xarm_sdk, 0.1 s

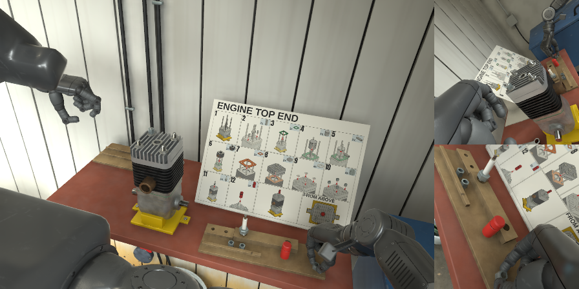R 436 -428 28, 0 0 -100, 77 64 0, 1, tips 15 34 124, 16 58 125, 6 44 70, -10 40 62, -21 39 56. L 468 162 262, 11 -36 -93, -29 88 -38, 17, tips 17 -24 106, 17 -69 108, 6 -43 74, -10 -41 66, -22 -39 60. Base. Camera -108 -326 633, 82 23 -52, 30 -95 5
right.set_servo_cartesian([435.7, -427.9, 27.8, -179.9, 0.0, 129.9])
right.set_gripper_position(12)
right.move_thumb(15.1, 34.4, 124.1)
right.move_index(15.8, 57.9, 125.1)
right.move_middle(6.3, 43.6, 70.1)
right.move_ring(-9.9, 40.3, 61.5)
right.move_little(-20.6, 39.4, 55.6)
left.set_servo_cartesian([468.2, 161.7, 262.1, -157.9, -0.2, -161.8])
left.set_gripper_position(151)
left.move_thumb(17.1, -24.3, 105.8)
left.move_index(17.1, -69.2, 107.9)
left.move_middle(6.1, -43.5, 74.2)
left.move_ring(-9.9, -40.6, 66.1)
left.move_little(-21.6, -39.1, 59.9)
base.move(0.0, 0.0, 0.0)

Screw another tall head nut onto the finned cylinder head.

right.set_servo_cartesian([436.4, -428.4, 39.5, -179.9, 0.0, 129.9])
right.set_gripper_position(1)
right.move_thumb(15.9, 42.8, 121.7)
right.move_index(16.8, 51.0, 122.9)
right.move_middle(6.3, 43.6, 67.1)
right.move_ring(-9.9, 40.3, 58.6)
right.move_little(-20.6, 39.4, 53.6)
left.set_servo_cartesian([468.2, 161.6, 262.1, -157.9, -0.3, -161.8])
left.set_gripper_position(156)
left.move_thumb(17.1, -24.1, 105.9)
left.move_index(17.1, -69.1, 107.9)
left.move_middle(6.1, -43.5, 74.5)
left.move_ring(-9.9, -40.6, 66.2)
left.move_little(-21.4, -39.1, 59.9)
